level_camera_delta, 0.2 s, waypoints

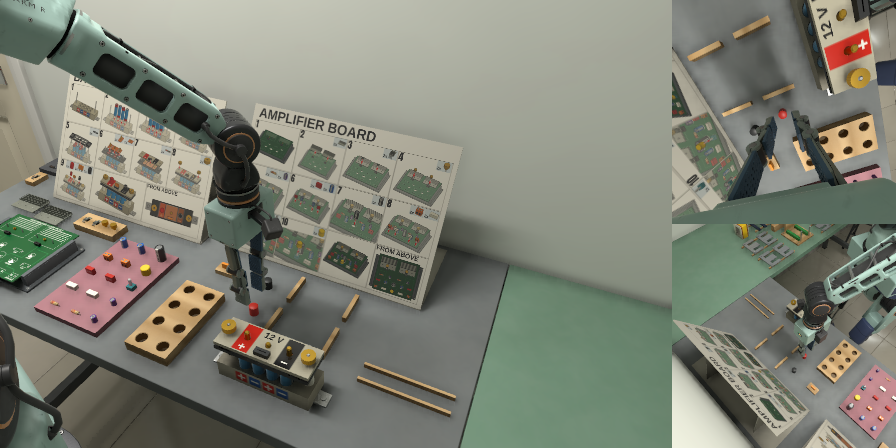R -138 605 637, 1 100 -1, -52 0 -85, 29. Base. Camera 675, 1 59 80, 100 -2 0

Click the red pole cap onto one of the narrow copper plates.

R500513501501499500500
